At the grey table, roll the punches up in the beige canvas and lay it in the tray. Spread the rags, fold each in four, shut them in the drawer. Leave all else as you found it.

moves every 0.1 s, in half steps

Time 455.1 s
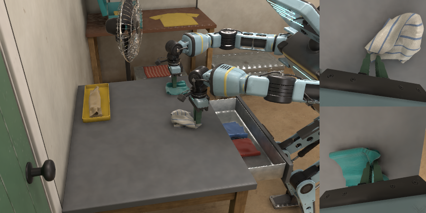C532 R513697618500600498484502599007e585643646 L535694529500600500478500597015e600632488

L502498500498536500500
L502498500500536498500
L500498498500536498504
L500498500500536500500
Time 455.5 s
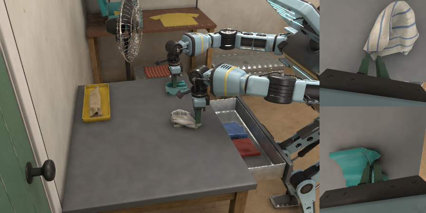C532 R513697618500600498484502599007e585643646 L536694529500600499506501600019e600632488

L502500500500538500500
L500500500500538500500
L500500500500536500504e500494498
L500500500500536500500
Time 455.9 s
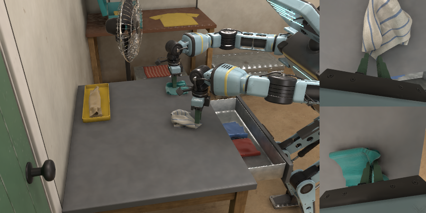C532 R513697618500600498484502599007e585643646 L536693529499600499534501594023e600632487

L500498500500536498500
L500500500500536498500
L500500500500536500503
L500502500500538500500
